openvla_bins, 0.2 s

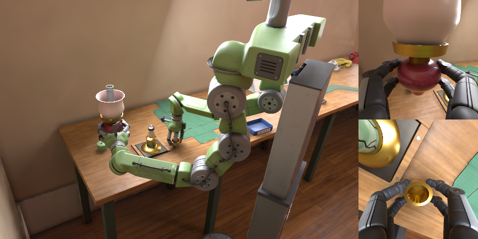R -21 124 1613, -5 86 52, 40 -46 79, 32, tips 19 -24 146, 18 24 146, -18 24 146, -18 -24 146. L -291 31 1289, -32 -51 80, 95 -13 29, 71, tips 19 45 147, 18 -43 146, -18 -41 147, -18 43 147. Base. Camera 972, 5 -85 -52

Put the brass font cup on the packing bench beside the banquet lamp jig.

128 128 128 128 128 128 68 128 126 128 128 129 128 128 129 128 128 127 128 128 128 128 128 128 128 115 128 128 128 128 128 128 128 128 128 128 128 128 128 128 128
